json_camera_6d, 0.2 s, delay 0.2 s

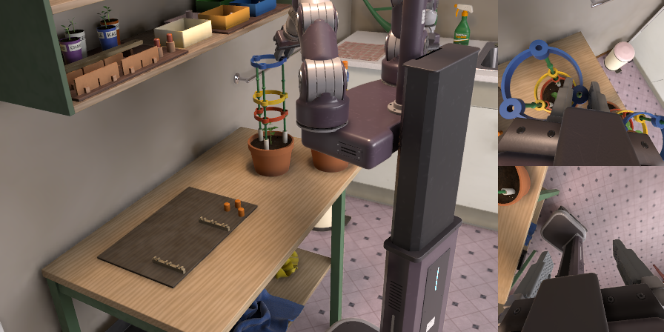R 564 -314 1744, 6 88 47, 99 -12 11, 94. L 116 -389 1850, -21 37 90, 92 -22 31, 27. Base. Camera 977, -6 -88 -47
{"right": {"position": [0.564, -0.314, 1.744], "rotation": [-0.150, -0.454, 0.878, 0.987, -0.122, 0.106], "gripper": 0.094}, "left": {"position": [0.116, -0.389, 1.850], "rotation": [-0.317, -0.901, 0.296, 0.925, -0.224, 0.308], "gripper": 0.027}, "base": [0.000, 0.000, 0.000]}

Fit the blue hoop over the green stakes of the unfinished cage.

{"right": {"position": [0.564, -0.314, 1.744], "rotation": [-0.150, -0.455, 0.878, 0.987, -0.122, 0.106], "gripper": 0.094}, "left": {"position": [0.117, -0.377, 1.863], "rotation": [-0.318, -0.899, 0.302, 0.923, -0.221, 0.315], "gripper": 0.000}, "base": [0.000, 0.000, 0.000]}
